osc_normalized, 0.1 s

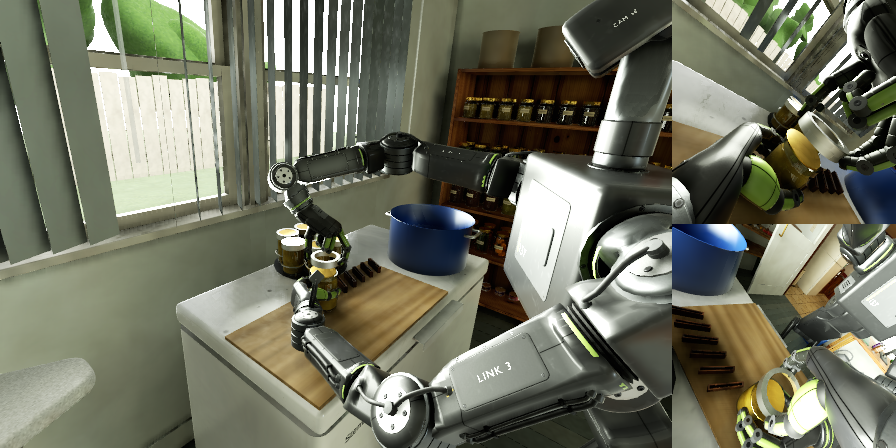R 485 -229 148, -1 0 -100, -100 3 1, 65, tips 15 7 125, 24 87 125, 6 87 125, -11 43 56, -22 41 51. L 484 -227 65, -39 -90 -21, -92 40 -1, 60, tips 16 -9 124, 21 -83 125, 4 -85 125, -12 -85 121, -27 -80 109. Base. Camera 309 562 527, 18 -92 -34, -98 -20 4

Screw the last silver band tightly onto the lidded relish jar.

[0.010, 0.000, -0.029, 0.007, -0.004, 0.000, -0.04, 0.000, 0.000, 0.000, 0.000, 0.000, 0.000, 0.000, 0.000, 0.000, 0.000, 0.000, 0.000, 0.000, 0.000, 0.000, 0.000, 0.000, 0.000, 0.000, 0.000, 0.000, 0.07, 0.000, 0.000, 0.000, 0.000, 0.000, 0.000, 0.000, 0.000, 0.000, 0.000, 0.000, 0.000, 0.000, 0.000, 0.000, 0.000, 0.000, 0.000]
